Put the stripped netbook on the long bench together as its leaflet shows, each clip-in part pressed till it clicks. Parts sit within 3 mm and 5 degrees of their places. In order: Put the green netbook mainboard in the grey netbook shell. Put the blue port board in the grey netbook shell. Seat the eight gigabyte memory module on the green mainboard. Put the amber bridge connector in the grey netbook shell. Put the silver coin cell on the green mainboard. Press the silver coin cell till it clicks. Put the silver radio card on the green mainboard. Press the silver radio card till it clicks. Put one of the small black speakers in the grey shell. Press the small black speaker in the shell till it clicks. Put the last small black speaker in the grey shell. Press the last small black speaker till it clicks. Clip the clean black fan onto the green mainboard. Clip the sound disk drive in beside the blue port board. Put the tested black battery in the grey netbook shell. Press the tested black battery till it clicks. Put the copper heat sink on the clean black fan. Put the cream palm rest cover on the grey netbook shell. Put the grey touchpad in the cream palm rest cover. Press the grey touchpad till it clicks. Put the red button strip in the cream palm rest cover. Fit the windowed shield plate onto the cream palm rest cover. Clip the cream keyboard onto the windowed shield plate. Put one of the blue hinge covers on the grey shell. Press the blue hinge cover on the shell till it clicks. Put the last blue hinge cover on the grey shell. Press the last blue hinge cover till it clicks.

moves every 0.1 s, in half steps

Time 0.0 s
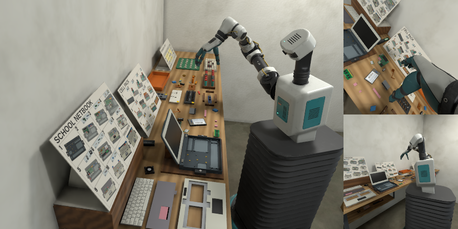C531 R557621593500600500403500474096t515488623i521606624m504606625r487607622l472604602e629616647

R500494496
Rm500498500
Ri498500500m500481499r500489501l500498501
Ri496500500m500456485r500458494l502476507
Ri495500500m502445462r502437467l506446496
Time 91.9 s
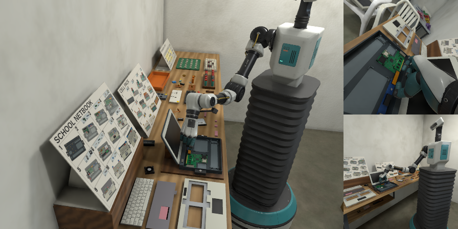C531 R531694503492600501486500401019t517523607i517570608m506543574r490540566l478539559e595655579

R516480573500488494500i500498500
R522490605498482490500t499496500i500498499m500500499r500500499
R524494621500480489500t500496500i500498500m500501500r500501500
R527496629500478489500t500501500m500500501
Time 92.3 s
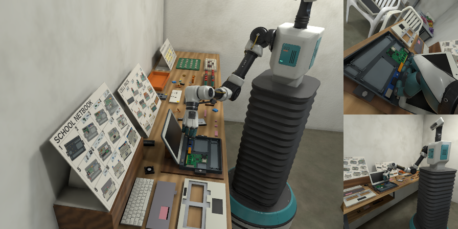C531 R535691520496600500496499400017t516523606i517567607m506544574r490540565l478539559e593661596

R528498628501478487500m500500501r500500501
R523498630501478487500
R512496630501478487500i501497499m500500499r500500499
R492496627501478487500t501501500i500499500m500500499r500500499
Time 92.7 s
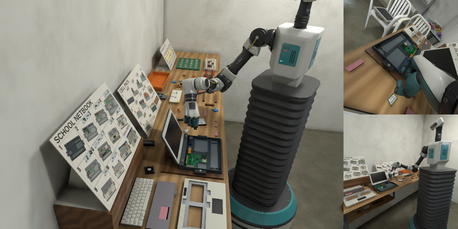C531 R539691544503600500510500401013t517527606i517566608m506543574r490540566l478540559e585658625

R468496621501478487500t500501499i500498499
R447496620502478489500t501501500i500501500m500500501r500500501
R436496615502480489500i500501500m500500501
R434496614504480488500
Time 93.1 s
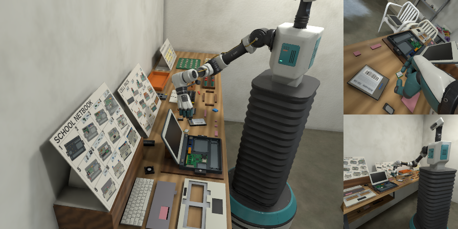C531 R531691567510599503524500403011t518528606i518566607m506543574r490540566l478540559e573641645

R435494612504480488500
R443494600503480490500
R452496588504484492500
R468496559502488495500
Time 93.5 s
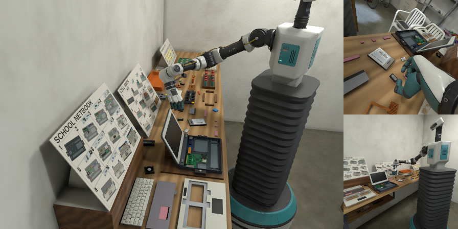C531 R520691587516599506536499407011t518528606i518566607m506543574r490540566l478540559e567632647

R484496532
hold
hold
hold
hold
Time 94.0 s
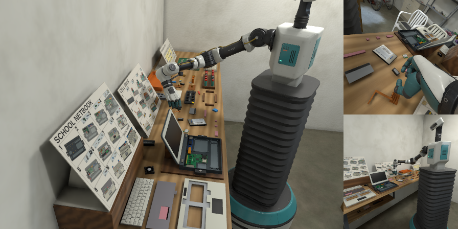C531 R517691591517598507539500408011t518528606i518566607m506543574r490540566l478540559e566632646

B498498496
B494494489
B489489481
B484485474
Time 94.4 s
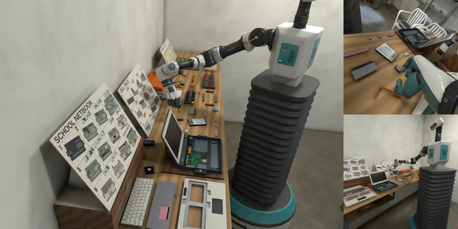C531 R517691597517598507536500407011t518528606i518566607m506543574r490540566l478540559e567632652

B480481467
B476478461
B474476456
B471474451
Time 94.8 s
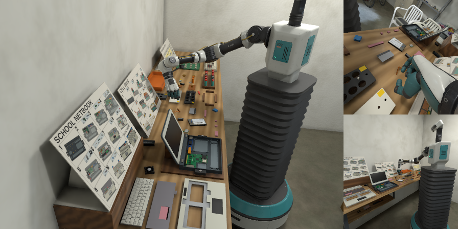C531 R517691627518598505526500403011t518528606i518566607m506543574r490540566l478540559e573632675

B469471447
B467470446
B466469444
B467471446
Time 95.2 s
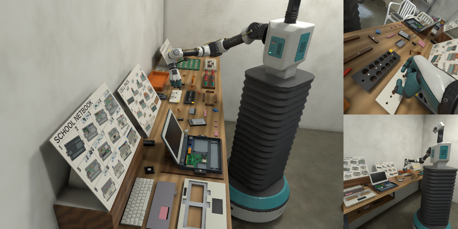C531 R524691668519598502511500401011t518528606i518566607m506543574r490540566l478540559e586632707

B468471447
B470472450
B473474453
B476478459
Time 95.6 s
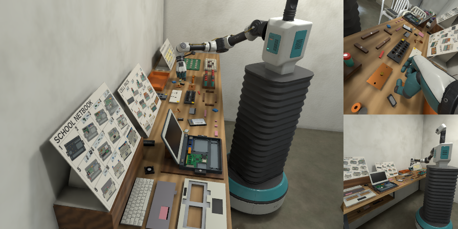C531 R536691705518598499496500400011t518528606i518566607m506543574r490540566l478540559e603632734

B479481465
B483484472
B488488479
B492493487
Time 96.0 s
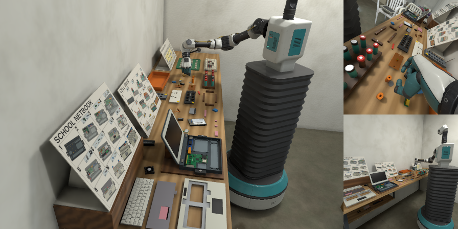C531 R544691724518598497488500401011t518528606i518566607m506543574r490540566l478540559e614632749

hold
hold
hold
hold
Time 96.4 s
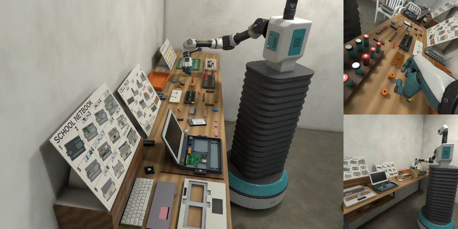C531 R546691727518598497487500401011t518528606i518566607m506543574r490540566l478540559e616632751

hold
hold
hold
hold
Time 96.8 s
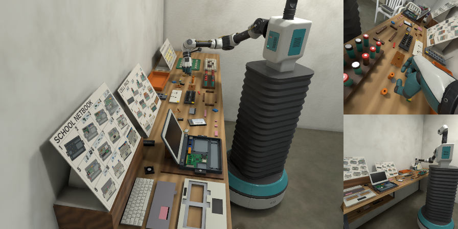C531 R546691728518598497487500401011t518528606i518566607m506543574r490540566l478540559e616632750

R503498497
R505512496
R506526493
R506536493
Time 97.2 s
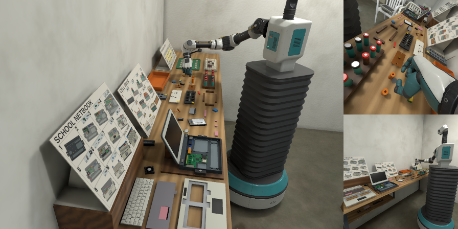C531 R547694727519598497487500401011t518528606i518566607m506543574r490540566l478540559e616633750

R504532494
R503520497
hold
R502498499
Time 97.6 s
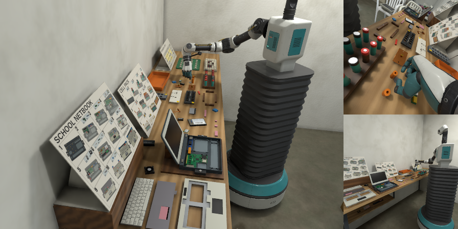C531 R547698727518598497487500401011t518528606i518566607m506543574r490540566l478540559e616636747

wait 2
R503518501499502498500
R503538503497502499500
R503548503
R503540501
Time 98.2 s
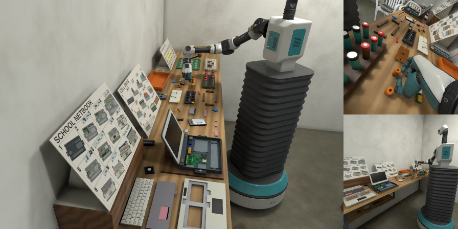C531 R547704727519598496486499401011t518528606i518566607m506543574r490540566l478540559e614639744

R502524499500500500500
hold
R503498497t499500500
hold
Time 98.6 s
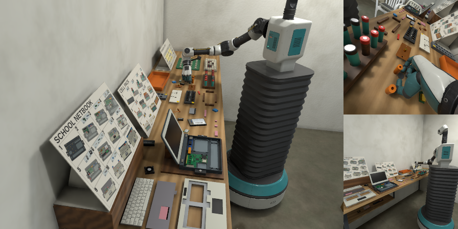C531 R547708727519598496486499401011t518528606i518566607m506543574r490540566l478540559e613640741

hold
Rt500505500i500495500
hold
Ri500495500
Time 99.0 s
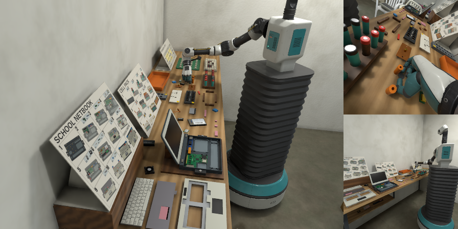C531 R547708727519598496486499401006t517531606i518563608m506543574r490540566l478540559e614640742

Ri500496500
Rt500499500i500498499m500500499r500500499
Rt500502499i501496498m500500497r500500497l501500498
Rt500504498i501495497
R502498499m500500497r500500497l501500497
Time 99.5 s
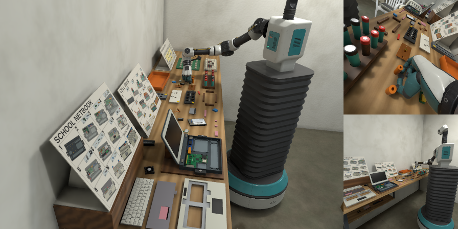C531 R547708727519598496486499401006t518531606i518562608m506543572r490540564l479540558e614640742

Rt500506498i501493497m500500497r500500497
Rm500500497r500500497l500500498
Rm500500497r500500497l500500498
hold
Rm500500497r500501497l500501498
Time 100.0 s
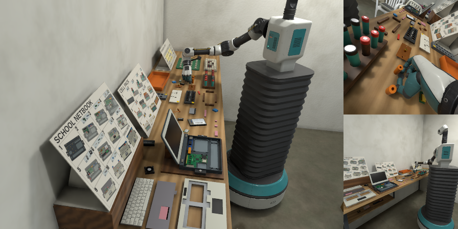C531 R547708727519598496486499401006t518532606i518562608m507543568r490540560l479540555e614640742

R502496499
R498486501m500500497r500501498l500501498
R496470501
R494444502t500505497i501494497m500501498r499501498l500501498
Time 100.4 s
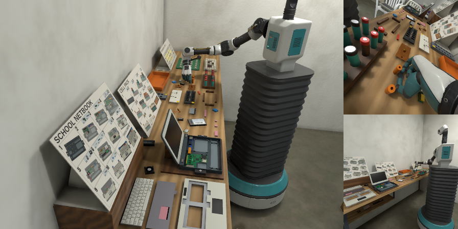C531 R547707727519598496486499401006t517531607i518561608m507544565r490541558l478541553e613639742

R494428502t501503498i501496498
R496424501m500501501r500501500l501500500
R498432501499500498500m500500502r500500502l501499502
R500456500t499502499i500497499m500500503
